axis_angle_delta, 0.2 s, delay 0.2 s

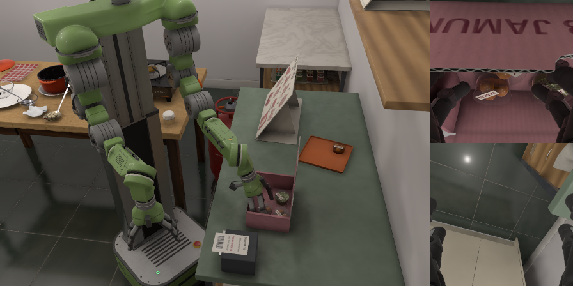R 482 -266 128, 5 -2 -100, 50 87 1, 126, tips 19 -74 146, 18 74 147, -18 74 146, -18 -74 147. L 576 154 39, 33 23 -91, -57 82 0, 78, tips 19 44 147, 18 -51 147, -18 -43 146, -18 44 146. Base. Camera 1226 -607 1098, -61 51 -61, 66 75 -4

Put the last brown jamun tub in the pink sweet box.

right position: -0.1 0.0 0.0; gripper: 12.6; thumb: 0.0 0.0 0.0; index: 0.0 0.0 0.0; middle: 0.0 0.0 0.0; ring: 0.0 0.0 0.0
left position: -1.2 3.0 6.5; rotation: -0.59 0.80 0.07 9.4; gripper: 7.2; thumb: 0.0 0.0 0.0; index: 0.0 0.6 0.0; middle: 0.0 0.0 0.0; ring: 0.0 0.0 0.0
base: 0.0 0.0 0.0
